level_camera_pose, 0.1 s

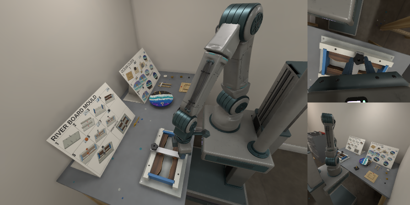R 75 610 326, 0 100 0, 5 0 -100, 32. Base. Camera 704, -6 66 75, 100 9 0
R519652332500600500505500400032 B500500500

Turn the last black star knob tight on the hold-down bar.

R519652331500600500480500402022
